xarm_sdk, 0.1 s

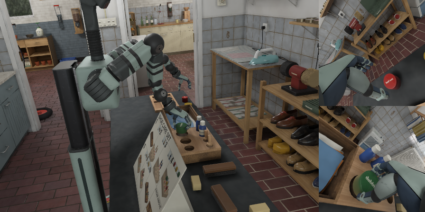R 433 -83 106, 0 1 -100, 94 -34 -1, 53, tips 12 5 105, 17 70 105, 3 71 106, -11 65 102. L 558 495 103, 0 0 -100, -97 -26 0, 72, tips 12 3 104, 18 -82 106, 3 -82 106, -11 -82 103. Base. Camera 251 -1259 728, 6 92 -39, 99 -10 -8
right.set_servo_cartesian([433.3, -82.6, 106.3, -179.6, -0.3, 70.3])
right.set_gripper_position(561)
right.move_thumb(12.1, 4.7, 104.7)
right.move_index(17.5, 70.2, 105.4)
right.move_middle(2.7, 70.8, 105.5)
right.move_ring(-10.8, 65.3, 101.9)
left.set_servo_cartesian([557.6, 494.9, 103.2, 180.0, -0.1, -75.0])
left.set_gripper_position(763)
left.move_thumb(12.4, 3.2, 104.3)
left.move_index(17.9, -81.8, 105.5)
left.move_middle(2.9, -81.8, 105.6)
left.move_ring(-10.8, -81.9, 102.6)
base.move(0.0, 0.0, 0.0)

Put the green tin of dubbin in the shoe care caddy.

right.set_servo_cartesian([432.9, -83.2, 100.6, -179.7, -0.3, 70.3])
right.set_gripper_position(403)
right.move_thumb(13.0, 25.8, 102.7)
right.move_index(17.0, 57.6, 104.4)
right.move_middle(3.1, 63.2, 104.5)
right.move_ring(-10.5, 63.3, 101.5)
left.set_servo_cartesian([557.5, 495.0, 103.1, 180.0, -0.1, -75.0])
left.set_gripper_position(758)
left.move_thumb(12.5, 3.1, 104.4)
left.move_middle(3.0, -82.0, 105.6)
left.move_ring(-10.8, -82.1, 102.6)
